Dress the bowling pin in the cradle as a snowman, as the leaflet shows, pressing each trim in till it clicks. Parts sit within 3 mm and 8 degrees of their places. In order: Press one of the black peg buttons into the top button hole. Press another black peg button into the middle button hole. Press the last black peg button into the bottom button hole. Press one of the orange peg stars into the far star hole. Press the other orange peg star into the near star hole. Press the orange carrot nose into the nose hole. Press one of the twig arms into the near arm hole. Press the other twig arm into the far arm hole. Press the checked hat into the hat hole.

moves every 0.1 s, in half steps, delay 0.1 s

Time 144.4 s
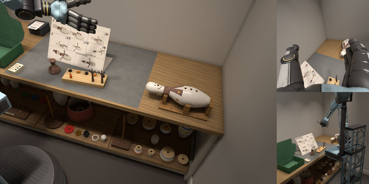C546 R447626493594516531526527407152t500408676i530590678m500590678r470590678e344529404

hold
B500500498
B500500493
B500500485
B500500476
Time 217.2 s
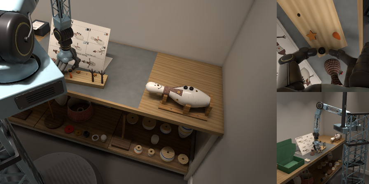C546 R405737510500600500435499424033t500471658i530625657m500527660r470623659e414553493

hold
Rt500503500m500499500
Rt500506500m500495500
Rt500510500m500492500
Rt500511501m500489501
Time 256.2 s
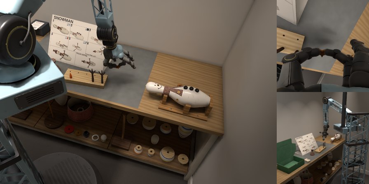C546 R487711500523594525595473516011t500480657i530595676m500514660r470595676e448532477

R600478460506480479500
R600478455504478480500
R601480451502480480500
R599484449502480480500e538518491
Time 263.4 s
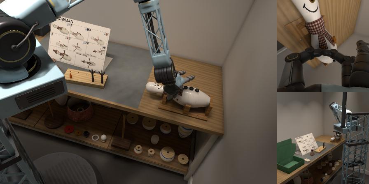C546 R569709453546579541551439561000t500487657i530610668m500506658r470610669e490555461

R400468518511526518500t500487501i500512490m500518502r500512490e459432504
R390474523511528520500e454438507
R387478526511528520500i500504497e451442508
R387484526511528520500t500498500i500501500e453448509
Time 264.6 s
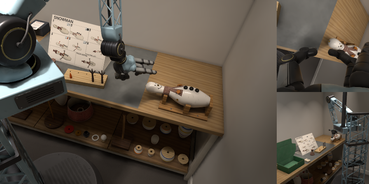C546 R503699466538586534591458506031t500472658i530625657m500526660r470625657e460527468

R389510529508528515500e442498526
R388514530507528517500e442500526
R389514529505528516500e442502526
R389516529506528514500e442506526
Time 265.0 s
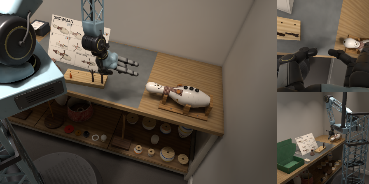C546 R479701473535588531594469484031t500472658i530625657m500526660r470625657e448526473

R388518530506528514500e442510524
R390522531506528514500e440514525
R391524529506528514500e440516525
R391526529506528514500
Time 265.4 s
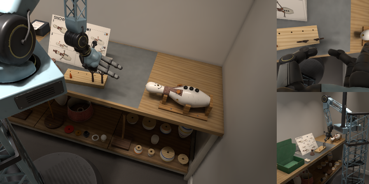C546 R459704478532590529591478466031t500472658i530625657m500526660r470625657e435528479

R393528530506528514500
R394532530504528514500
R394536530505528512500
R396542531505530512500e442538526
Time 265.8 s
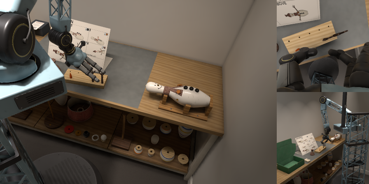C546 R436710484529592526583489446031t500472658i530625657m500526660r470625657e424533484

R401546528504530514500e453544525
R419544525505524512500
R442538520504516507500
R467528513
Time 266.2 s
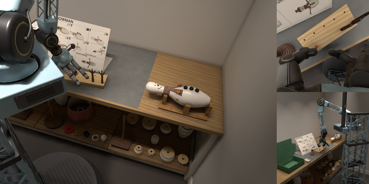C546 R413720491526594523569498428031t500472658i530625657m500526660r470625657e413542489

R483520507
R495512503
R499506502
R500502500
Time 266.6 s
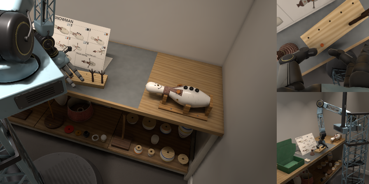C546 R408725493526594523567500426031t500472658i530625657m500526660r470625657e410547492

hold
hold
hold
R505514506
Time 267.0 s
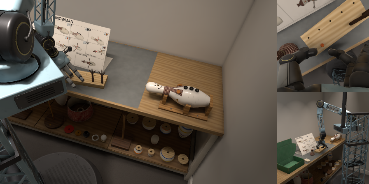C546 R408726493526594523567500426031t500472658i530625657m500526660r470625657e411547492

R508528509
R510536509
R510532509
R508528507
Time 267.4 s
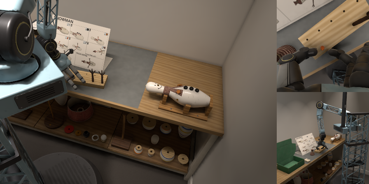C546 R410731495526594523567500426031t500472658i530625657m500526660r470625657e412552493

R506524506
R503516503
hold
hold
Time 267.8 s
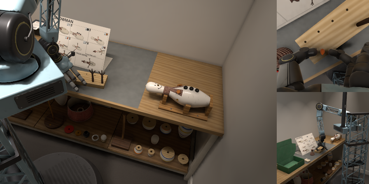C546 R411735496526594523567500426031t500472658i530625657m500526660r470625657e414557495

Rt500503500m500498500
Rt500506500m500495500
Rm500495500
Rm500495500
Rt500503500m500495500
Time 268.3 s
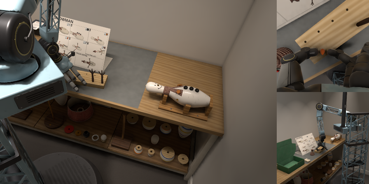C546 R411735496526594523567500426023t500476658i530625657m500522660r470625657e414558495

Rm500495500
Rt500503500m500495500
Rt500504500m500495500
Rt500504500m500495500
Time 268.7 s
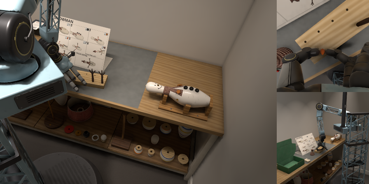C546 R411735496526594523567500426015t500478658i530625657m500517660r470625657e414557495

Rt500504500m500495500
Rt500500499m500499499
Rt500504497i500498502m500493495r500498502
Rt500508494i500494505m500486491r500494505
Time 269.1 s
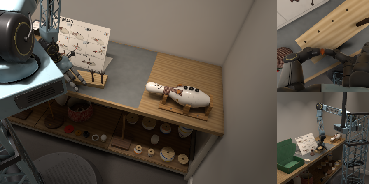C546 R411735496526594523567500426010t500481659i530625657m500514661r470625657e414557495

Rt500511493i500491508m500482489r500493506
R500498500t500510494i500492507r500492506
R500490500t500511494i500492506m500481489r500492506
R500484500i500492506r500492506
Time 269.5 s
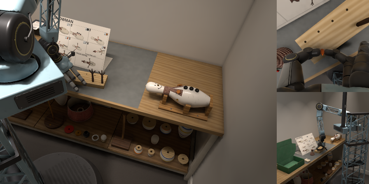C546 R411735496526594523567500426008t500482657i530617664m500513660r470617664e414557495

R500478500i500493505r500492505
R500476500r500492505e488472492
R500474500r500492505e490470491
R501474498r500492505e492472491
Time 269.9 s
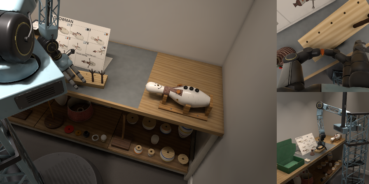C546 R411731496525594523567500426008t500482658i530607671m500513660r470607670e413553493

R502484499r500492504e497482495
Re501494498
hold
Rr500496502
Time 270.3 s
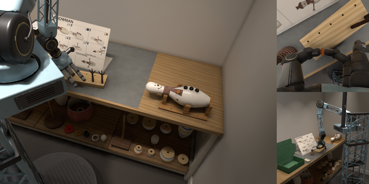C546 R411728496526594523567500426008t500482658i530606671m500513660r470598675e412549492

R502496499
R507480498
R514460496498502499500
R534440492497506495500
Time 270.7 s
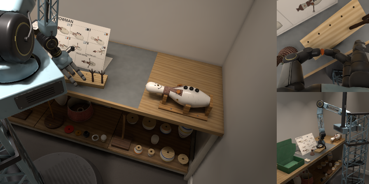C546 R412725496526594523567500426008t500482658i530606671m500513660r470595676e413548492

R554428489495508490500
R574428485493510488500e477424466
R585434482491510487500e477434466
R592442480492512485500e484446470
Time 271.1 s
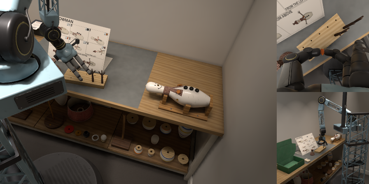C546 R424711493533593518562493422008t500482658i530606672m500513660r470595677e411533485

R596448481494512486500e493456475
R601454479495510488500e505462478
R603458477495510490500e517468480
R606462476497510491500e529474480
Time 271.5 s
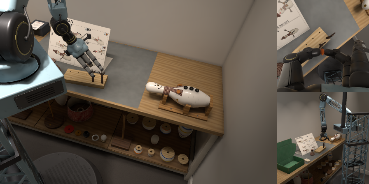C546 R445700488542590512555485418008t500482658i530606672m500513660r470595677e411523480

R607466478498510493500
R608472477499508496500
R610474477501508498500
R610480475500508500500
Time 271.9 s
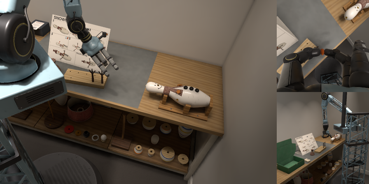C546 R467693484546589508549482415008t500482658i530606672m500513660r470595677e421517475

R610482477501506502500
R607486478503506505500
R608490477504504507500
R602494475505504510500e596490452
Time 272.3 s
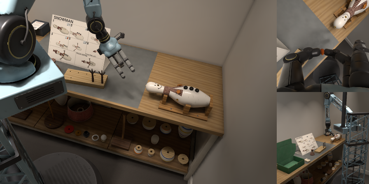C546 R490690479543590507546484412007t500482658i530606672m500513660r470595677e439514468

R597496477505504512500
R590500480505502512500
R587504483507502512500
R583506482506502514500
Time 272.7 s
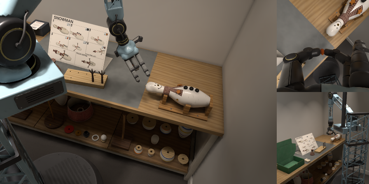C546 R509690474536593509545491411007t500482658i530606672m500513660r470595677e458513458

R581510481506500514500
R578514484508500515500
R579518482507500517500
R581526481507500519500
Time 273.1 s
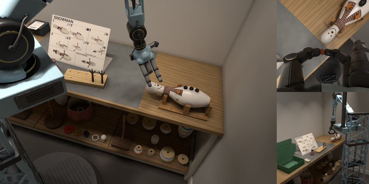C546 R526693471526596512545499411007t500482658i530606672m500513660r470595677e478515445

R582536484509500519500
R574546485507500517500
R559552487505502512500
R531546493
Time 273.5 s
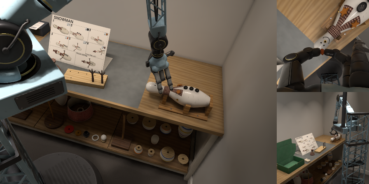C546 R542701467514598516544508411007t500482658i530606672m500513660r470595677e496524432

R513532500
R502518499
R501512498502500501500
hold
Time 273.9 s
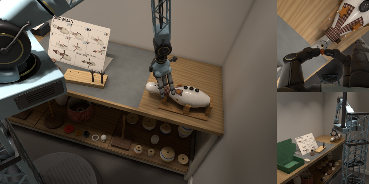C546 R544707467513598516543509410007t500482658i530606672m500513660r470595677e502531430

hold
hold
hold
R500500500
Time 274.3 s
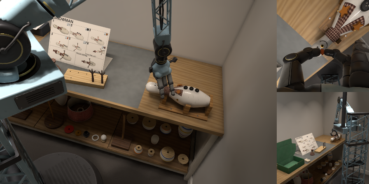C546 R544708467512598517543510410007t500482658i530606672m500513660r470595677e503532429

R503506503
R510514507501500498500
R512520510
R506520506
R499518502
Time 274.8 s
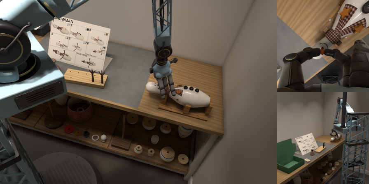C546 R546710468513598517543510410007t500482658i530606672m500513660r470595677e504535430

R498516501
R498512499
hold
hold
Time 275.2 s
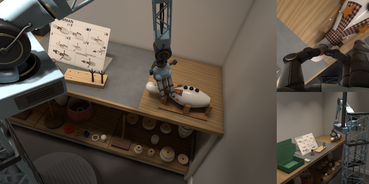C546 R546714468513598517543510410007t500482658i530606672m500513660r470595677e505538431

hold
R498506501i500502499m500480487
R496512501
R496516501
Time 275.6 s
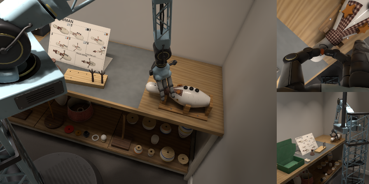C546 R546714468513598517543510410007t500482658i530606671m500513660r470595677e506538431

R496520501
R494520500
hold
hold
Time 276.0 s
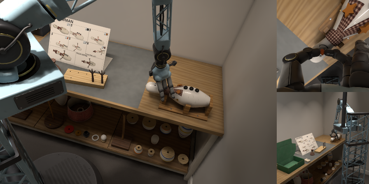C546 R546715468513598518543510410008t500481656i530608670m500513659r470595677e506539431

R496512501t500506497m500489495
R496506501t500500501m500499500
R496504501t500499500m500500501
R498500499m500501500
R498496499t500498500m500501500
Rt500498500
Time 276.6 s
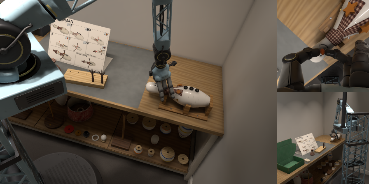C546 R546715468513598517543510411010t500480657i530608670m500514660r470595677e506539431

Rt500495500i500501499m500505499r500502499
Rt500492501i500509494m500511500r500516491
Rt500492501i500513490m500512500r500519489
Rt500495501m500508501r500519488
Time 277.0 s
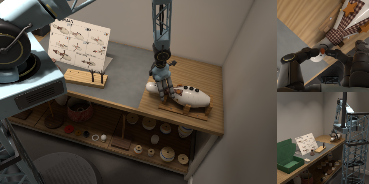C546 R546715468513598517544510411019t500476657i530609669m500519659r470598675e506538431

Ri500509492r500515489
R500496500i500506495r500512491
R501484498
R501470498r500504496
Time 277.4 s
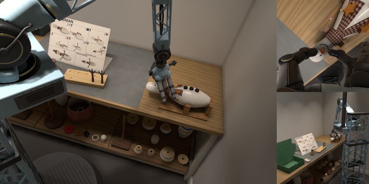C546 R546715468513598517543510411031t500472658i530621660m500526660r470618662e506538431

R494452498
R485442500501498498500r500501499
R467456505508490488500r500505496
R449476509515482477500r500505496e526476422
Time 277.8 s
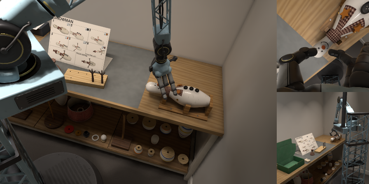C546 R544706468514597518544510411032t500471658i530624657m500526660r470620661e502530429

R433490513519478472500e536498423
R413496525518474470500i500500499e528514456
R402502533510472474500e509516505
R408506533498476485500i500501499e477504556
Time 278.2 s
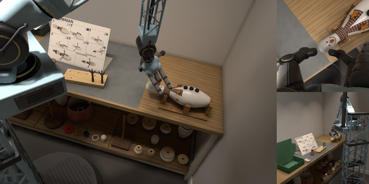C546 R531702471527591531559510420032t500471658i530624658m500526660r470624658e506528418

R420508530487480494500i500505496
R432508525481484500500i500505496
R446506519479488506500i500503497
R460506513478492510500
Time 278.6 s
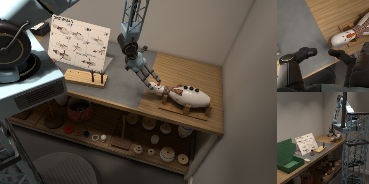C546 R514703478529591530571501430032t500471658i530625657m500526660r470623658e498527433

R465506512478492510500
R464506516478492510500i500503497
R466504517478494512500
R469504513475494513500
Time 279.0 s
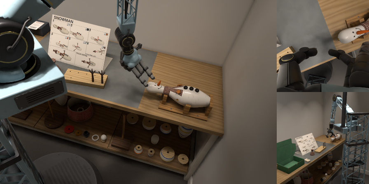C546 R506705480521596518576496435032t500471658i530622659m500526660r470623658e483524448

R471504514475494513500
R471506514476494516500i500503497
R466508517471492518500e418530571
R459510519463490524500e432542565
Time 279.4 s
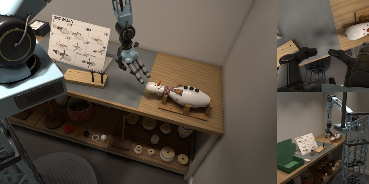C546 R499706483510599503579493439032t500471658i530623659m500526660r470623658e464526465

R452512521458490529500e458552554
R452512521457490531500e489564543
R450514518456490535500e502578540
R445518521455490536500e505596544
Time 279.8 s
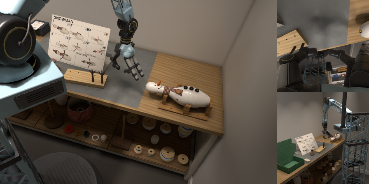C546 R489708486492597476584494446032t500471658i530622659m500526660r470623658e456535475

R434524526458492533500
R419530525471494525500
R413534519485496516500
R423536512
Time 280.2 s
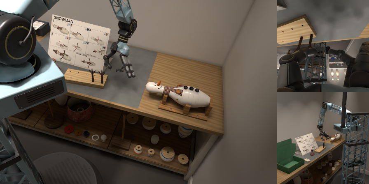C546 R475712491475583451588499452032t500471658i530622659m500526660r470623658e454553484

R448532505
R471524499500502500500
R486514498
R492508498
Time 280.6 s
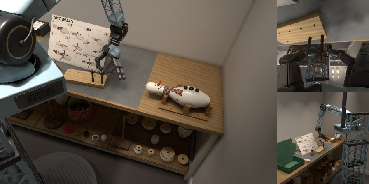C546 R463718492473581448588500453032t500471658i530622659m500526660r470623658e450559488

R497506497
R501502498
hold
hold
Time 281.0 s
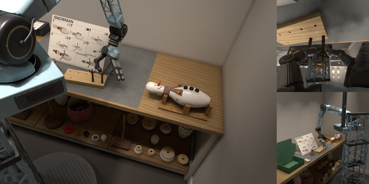C546 R462720492472581448588500453032t500471658i530622659m500526660r470623658e449560488

R500500500
R499504498
R497512489
R495520482
R493524481
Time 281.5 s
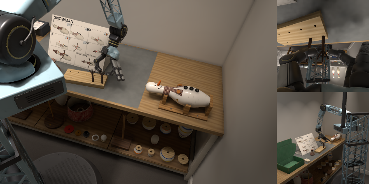C546 R462721491472581448588500453032t500471658i530622659m500526660r470623658e450560488

R493522483
R494520486
R495516488
hold
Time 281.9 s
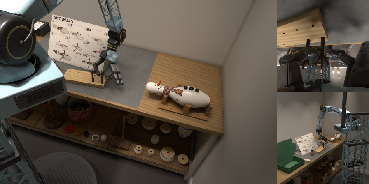C546 R461726487472581448588500453032t500471658i530622659m500526660r470623658e450563488

R499502498
Rt500501500i500503498m500499500
Rt500505500m500496500
Rm500495500
